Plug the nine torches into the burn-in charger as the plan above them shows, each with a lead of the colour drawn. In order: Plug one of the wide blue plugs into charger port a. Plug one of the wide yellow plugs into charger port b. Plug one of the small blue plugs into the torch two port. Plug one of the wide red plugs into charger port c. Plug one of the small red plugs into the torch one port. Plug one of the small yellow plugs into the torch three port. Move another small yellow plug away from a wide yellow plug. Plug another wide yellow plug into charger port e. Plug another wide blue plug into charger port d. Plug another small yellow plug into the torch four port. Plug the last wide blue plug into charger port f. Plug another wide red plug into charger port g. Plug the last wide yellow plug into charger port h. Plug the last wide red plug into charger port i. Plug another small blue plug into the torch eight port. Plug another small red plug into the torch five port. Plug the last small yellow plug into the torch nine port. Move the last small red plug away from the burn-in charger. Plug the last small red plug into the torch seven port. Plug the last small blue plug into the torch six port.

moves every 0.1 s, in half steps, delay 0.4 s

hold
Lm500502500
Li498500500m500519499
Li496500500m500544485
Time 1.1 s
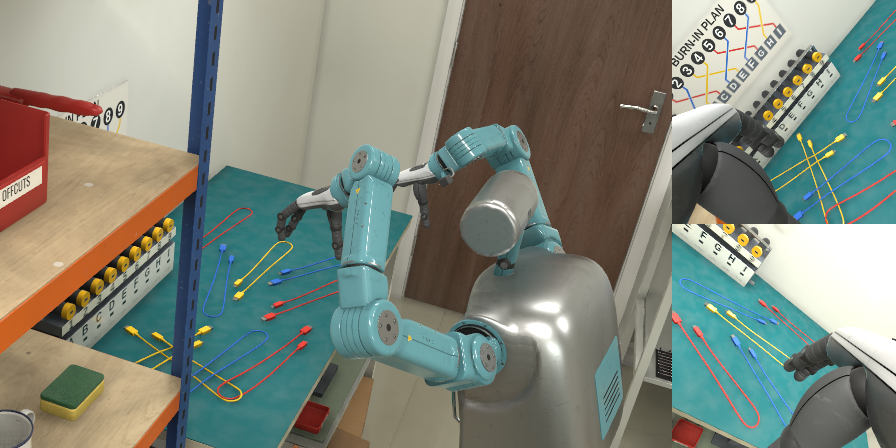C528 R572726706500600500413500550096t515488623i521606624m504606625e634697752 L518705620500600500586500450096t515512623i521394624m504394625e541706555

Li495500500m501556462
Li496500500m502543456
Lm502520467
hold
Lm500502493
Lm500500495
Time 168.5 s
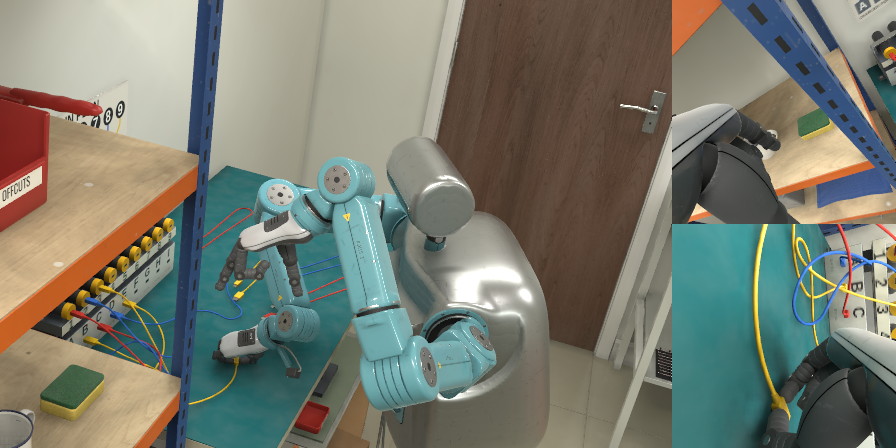C528 R489791640494583556400499491002t517533607i518557608m507543574e501717679 L496684543500600500600500507072t515512623i516395624m506456574e549690506

Rm500500497
Rm500500497
Rm500500497
hold
Rm500500497
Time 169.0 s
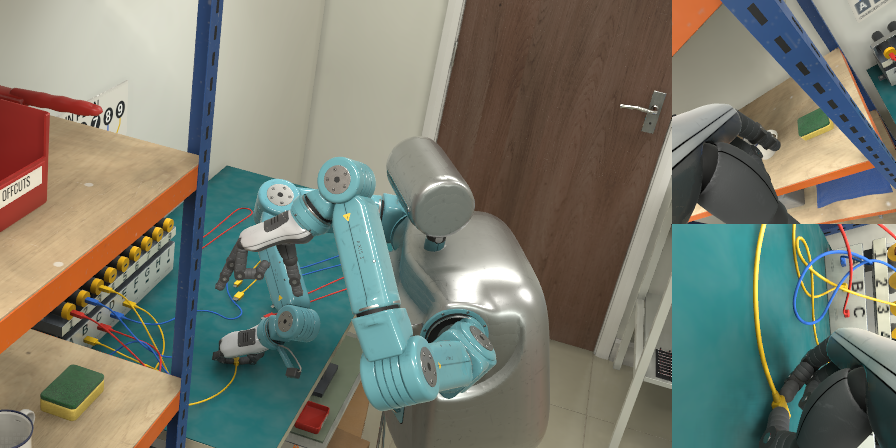C528 R489792640494583556400500491001t518534606i519557607m507544570e501717679 L496684543500600500600500507072t515512623i516395624m506456574e549690506

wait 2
R500492500m500501498
R499480502e501480503
R495462502t502516490i504484489
R488448502t501512493i503487492m500501498
R480436503501494498500t500508496i502491495
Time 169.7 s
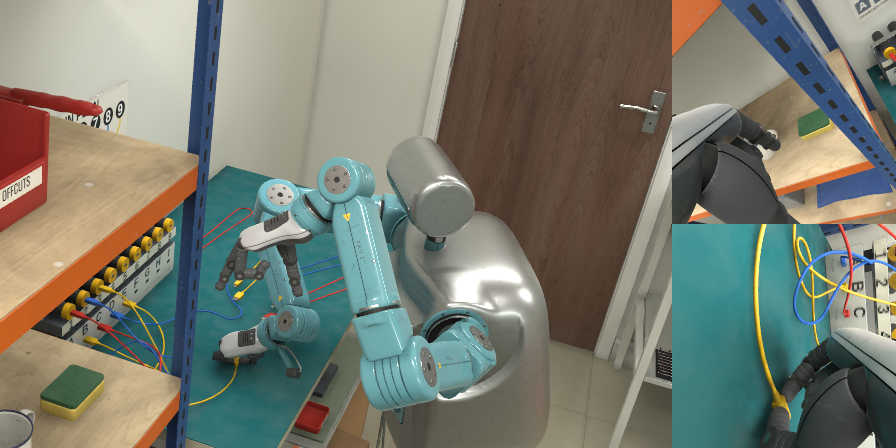C528 R489792640495583556400500491001t518534606i519557607m507544564e501717679 L496684543500600500600500507072t515512623i516395624m506456574e549690506

R474428505501484498500t500507496i502492496
R469422507498472499500e512440550
R467422508498464499500i501492495m500500501e517436565
R461428510500456500500t501508496i501491495
R457436511500452500500t501510494i502489493
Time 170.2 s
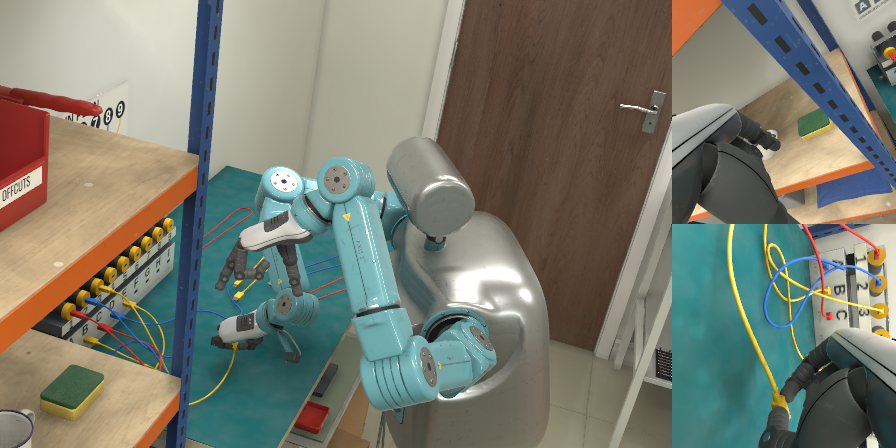C528 R486781640494583556401500489002t518534606i518557607m507545562e501710682 L496684543500600500600500507072t515512623i516395624m506456574e549690506

R452448513498450499500t501512493i503487492
R447458515498448499500t501514492i501486490
R439470517498446499500t502516491i498485490e529500583
R435482517499446497500t503518489i503482487
R430492519500448500500
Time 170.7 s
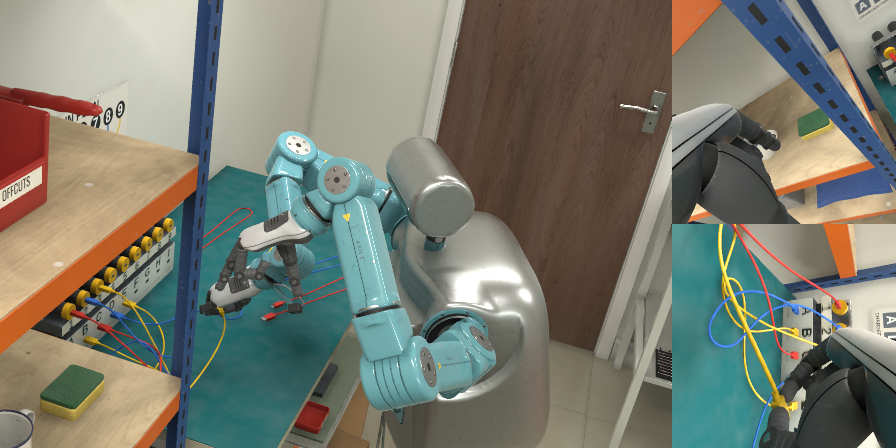C528 R476762642476583550410501456002t518534606i521557608m507545562e506696699 L496684543500600500600500507072t515512623i516395624m506456574e549690506

R425502520500450500500t503520488i504480486
R420508522498452499500
R418512521498458499500
R416512522500468500500e493518497
R419512519500478500500e485518483
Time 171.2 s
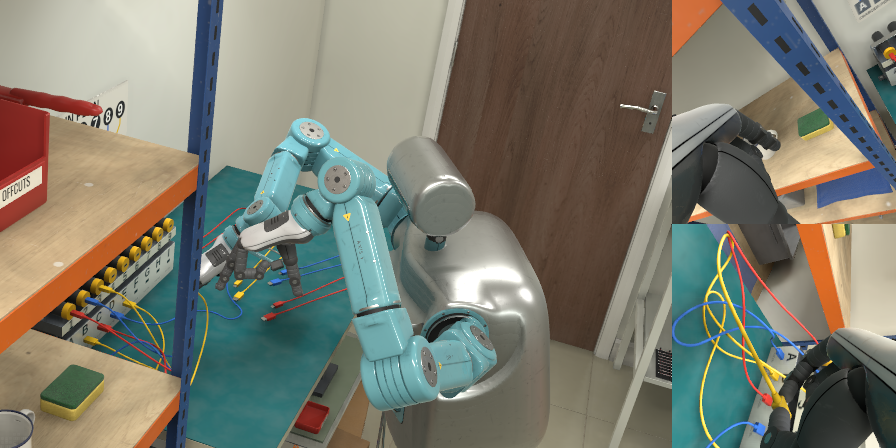C528 R459754646457584533441501419002t517534606i519557608m507545562e513697719 L496684543500600500600500507072t515512623i516395624m506456574e549690506

R431512518499488502500e484518481
R444512516
R460510514
R473506509
Rt503519489i504482487
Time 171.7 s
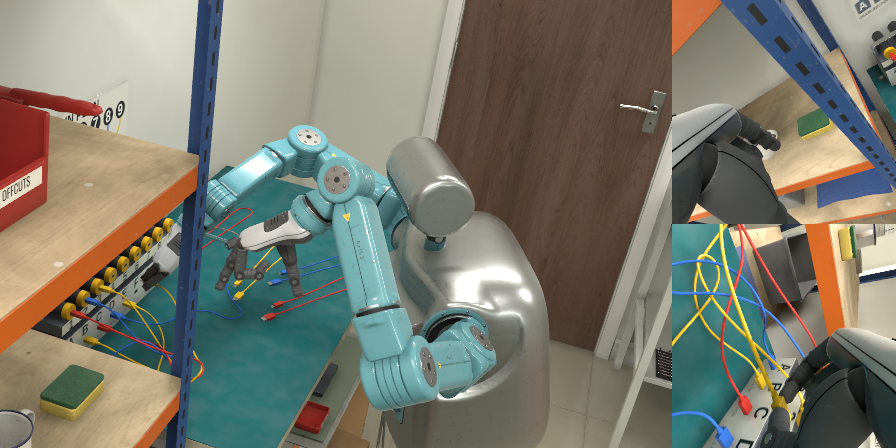C528 R437757651450585517471501404002t517534606i518557608m507545562e512703721 L496684543500600500600500507072t515512623i516395624m506456574e549690506

R497500501t502515492i503485490m500500499
Rt502510495i502489493
Rt502509496i502490494
hold
Rm500500501
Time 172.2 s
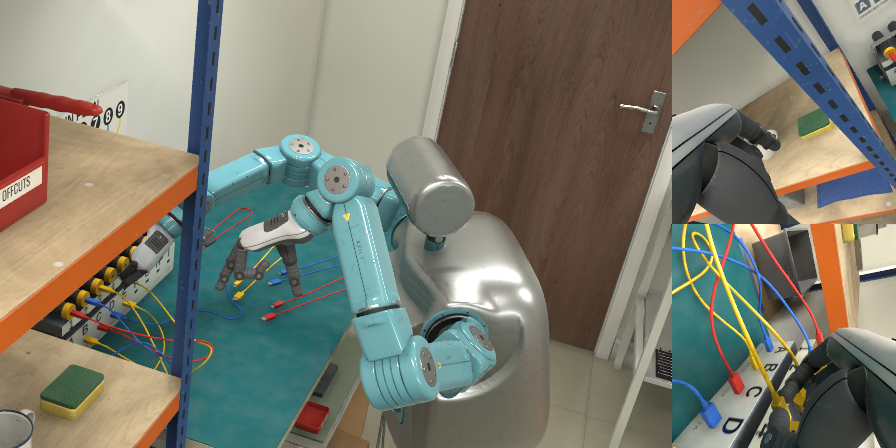C528 R428759654449585515472501404002t517534606i518557608m507545562e509707718 L496684543500600500600500507072t515512623i516395624m506456574e549690506

R496500500
R490500503499500497500
R486500503497502497500
R486500503497502497500
R488500504
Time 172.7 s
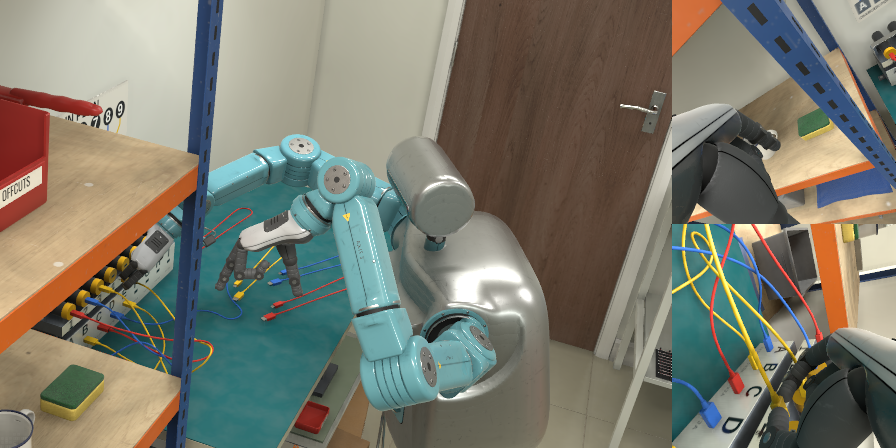C528 R428759654448584515472501404002t518534607i520556608m507545562e509707718 L496684543500600500600500507072t515512623i516395624m506456574e549690506

R490498504
R493498501
Rt501510495i500490493
R497502501
Rt501512494i501488492
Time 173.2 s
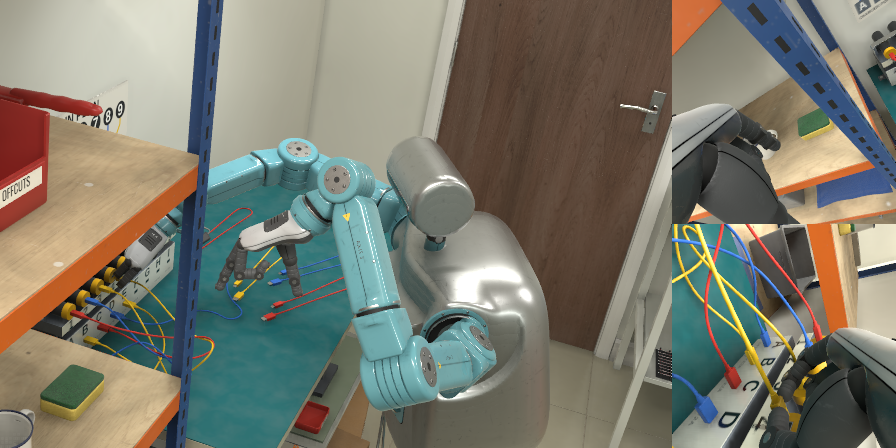C528 R425759655450586514471500404002t518534607i521556608m507545562e508708716 L496684543500600500600500507072t515512623i516395624m506456574e549690506

Rt502514492i503486491
Rt502517491i504484490
R499502504504500500500t502519489i504482488
R499502504510500497500t502520488i504481487
R497502503510502496500
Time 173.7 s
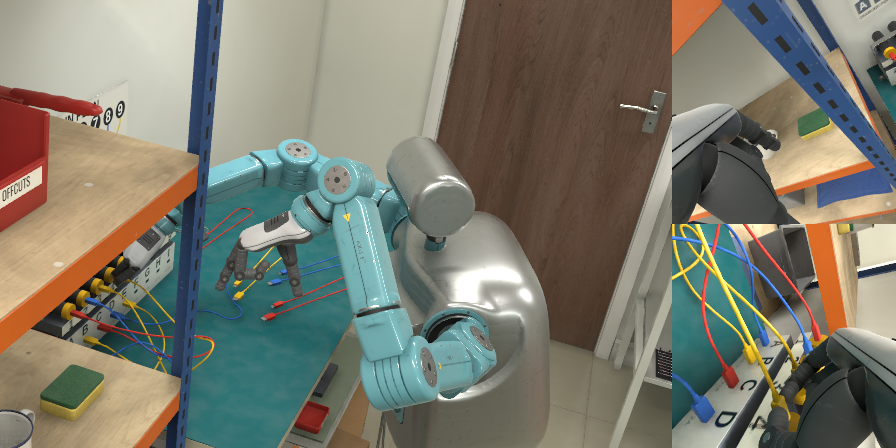C528 R424759654450586514472500404002t518534607i518557608m507545562e508709715 L496684543500600500600500507072t515512623i516395624m506456574e549690506

Ri504481486
hold
R496502505
R493502506
hold
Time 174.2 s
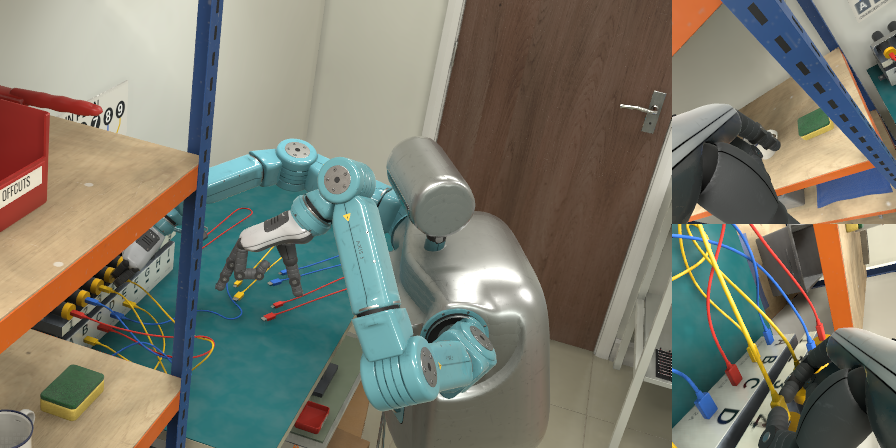C528 R424759654451586518472504404002t519534607i519557608m507545562e507708713 L496684543500600500600500507072t515512623i516395624m506456574e549690506

R491504507
hold
R491504507
hold
hold
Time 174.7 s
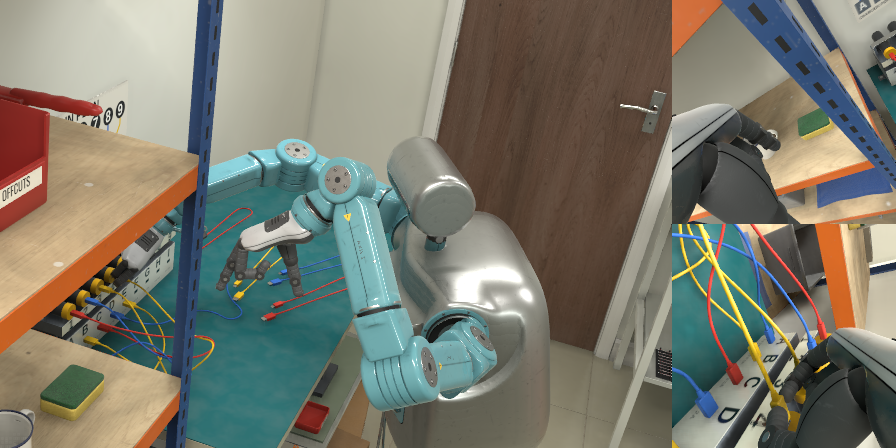C528 R424759654452586519471505404002t519534607i519557608m507545562e507708713 L496684543500600500600500507072t515512623i516395624m506456574e549690506

hold
R490502509498496499500
R487502510494494498500
hold
hold
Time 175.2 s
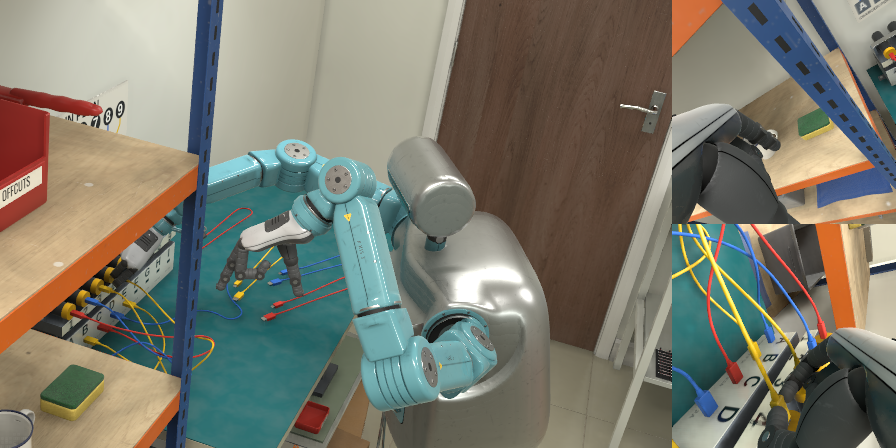C528 R423759655452586519471505404002t519534607i519557608m507545562e507708713 L496684543499600500600501507072t515512623i516395624m506456574e549690506

hold
R488502508500500500500
R487502510497498501500
hold
R488504508500500500500
hold
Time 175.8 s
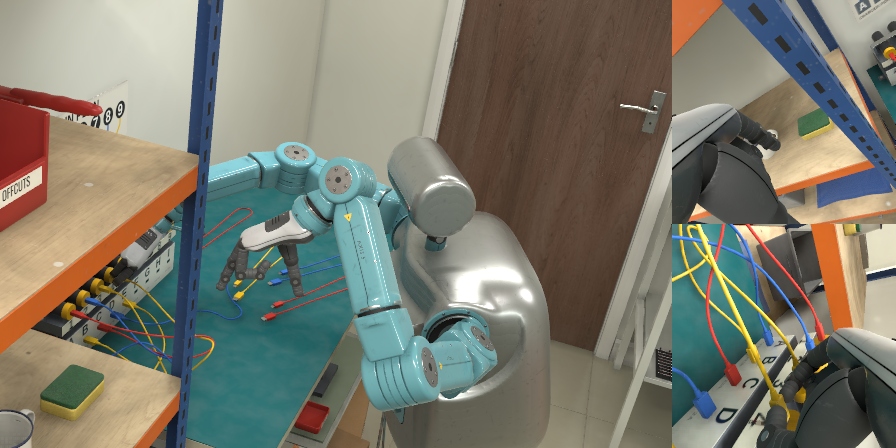C528 R423759655453587515474503403002t520534606i519556608m507545562e507710713 L496684543499600500600501507072t515512623i516395624m506456574e549690506

hold
hold
R491504507
hold
R491504507
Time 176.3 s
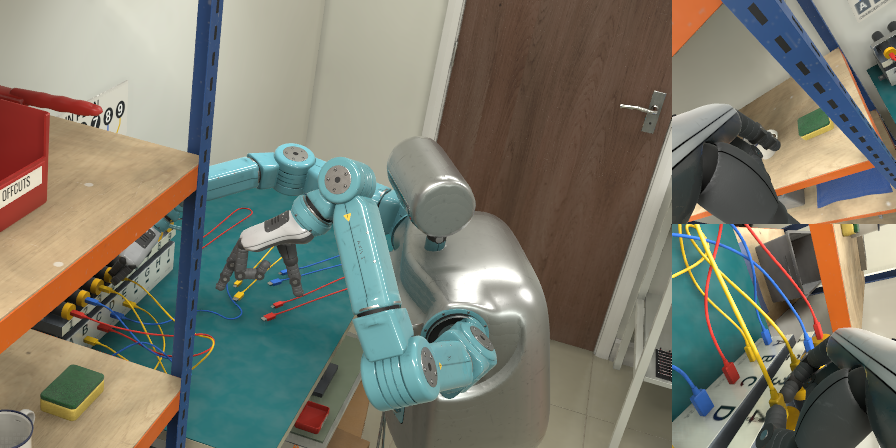C528 R422759655452587514476502403002t521534606i519556608m507545562e507710713 L496684543500600500600500507072t515512623i516395624m506456574e549690506

hold
R495504507t499520488i504481486
R500504504t499515492i503485490
Rt499505497i501494497
R500504504t500499500i501500500
Ri500501500
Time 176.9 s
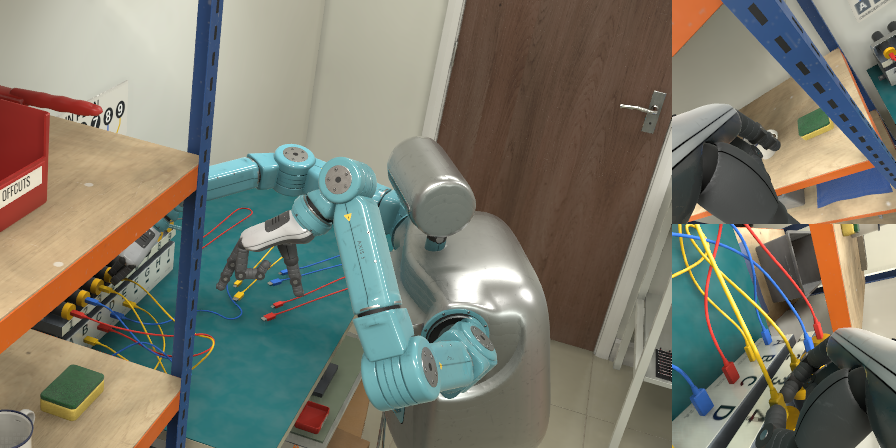C528 R422759655452587514476502403002t521534606i519556608m507545562e506711713 L496684543499600500600501507072t515512623i516395624m506456574e549690506

Rt501497501i500502500
Rt500497500i499503500
Rt500495500i500506500m500499502
Rt498498500i499507500m500499505
Ri499505500m500499506
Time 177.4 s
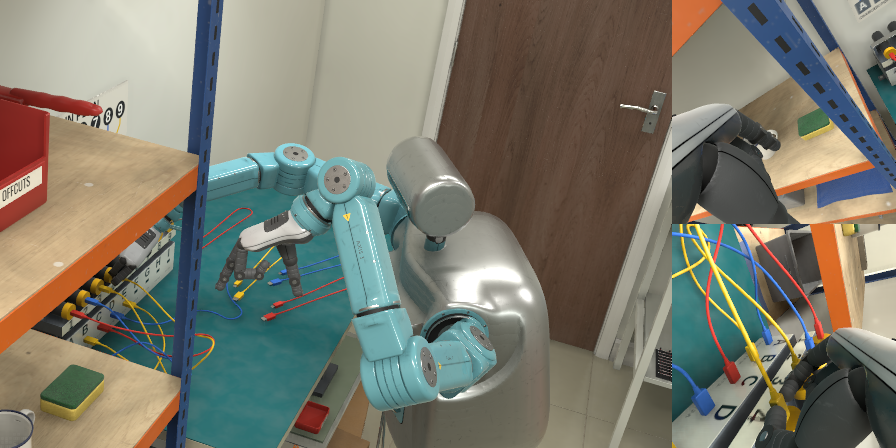C528 R422759655452587514475502403003t520533606i519558608m507545562e507710713 L496684543500600500600500507072t515512623i516395624m506456574e549690506

Rt498500500i499501500m500500506
R501498498m499500506
R508492497t499500500m499499505
R515484495m500499504
R530476490m500500502e511474515
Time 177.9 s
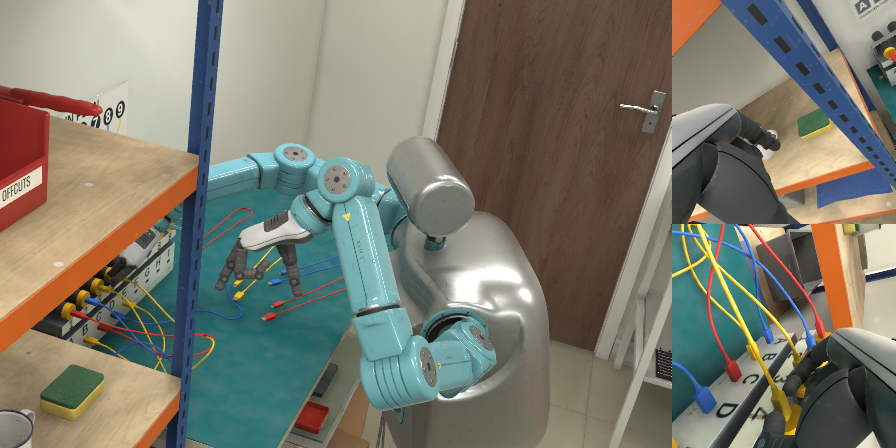C528 R422759656452587514475503403010t519529607i518565608m507544567e507711714 L496684543500600500600500507072t515512623i516395624m506456574e549690506

R544474487e517466522
R551480497e520470530
R556488511500498500500t499497500i500503500e530478544
R562492533500496500500t499496500i499504500
R572494552500492500500
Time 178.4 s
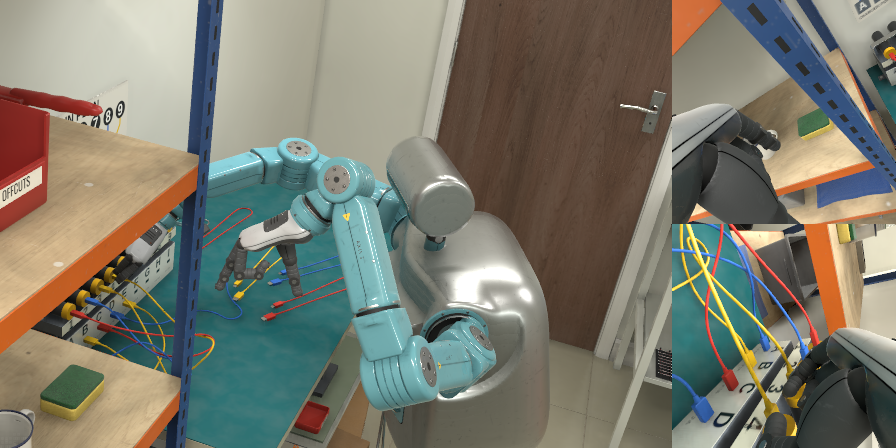C528 R427755654452587514475503403010t518529607i518565608m506543574e508708715 L496684543500600500600500507072t515512623i516395624m506456574e549690506

R579498566499484502500i500502500
R582500576500478504500
R582500580500472506500
R580500579500468506500
R578502581500464506500
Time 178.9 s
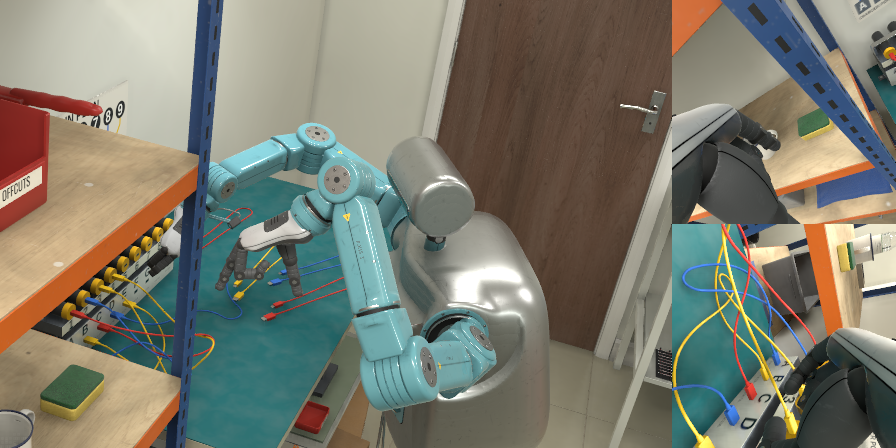C528 R444752662451586512480502402015t517526607i517568608m506544574e517703729 L496684543500600500600500507072t515512623i516395624m506456574e549690506

R574502579499464508500
R572502578499462508500
R572504578499462508500
R572510578497462507500
R573518576495462507500
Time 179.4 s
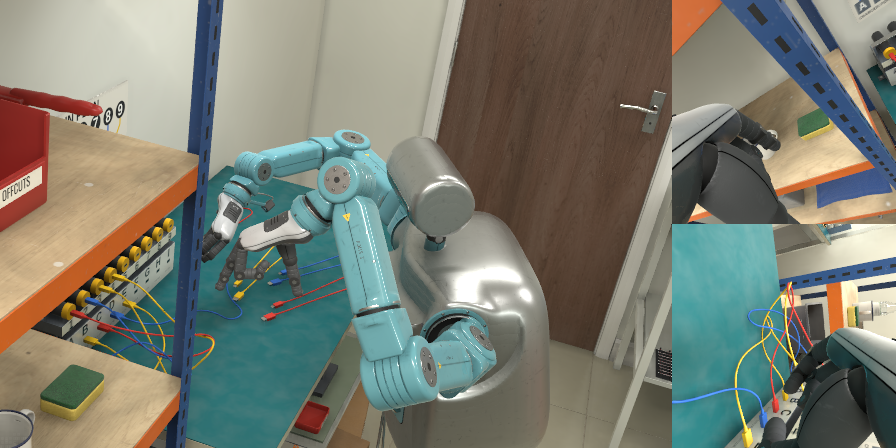C528 R465752682443582497507501400016t517525607i517569608m506544574e540712751 L496684543500600500600500507072t515512623i516395624m506456574e549690506

R571526576495462507500
R569534575496464505500
R566548572496468505500e555522503 Le500500500
R562560566496472505500e549522500
R555570556497478503500e538518498
